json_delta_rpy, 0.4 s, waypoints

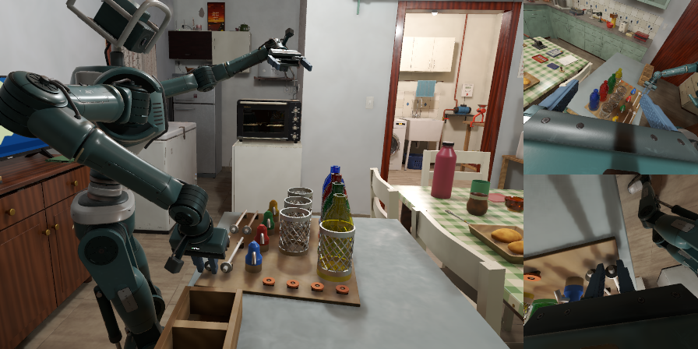R 192 -447 31, 25 44 -86, -86 51 1, 22. L 596 -9 500, -3 -93 -37, -100 4 0, 110. Base. Camera 37 -1167 421, 35 91 -23, 93 -36 2

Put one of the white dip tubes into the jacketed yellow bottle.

{"right": {"position": {"x": 0.2, "y": -0.3, "z": -0.3}, "rotation": {"roll": -0.1, "pitch": 0.0, "yaw": 0.0}, "grip": 0.00}, "left": {"position": {"x": -0.2, "y": -0.3, "z": 0.4}}}
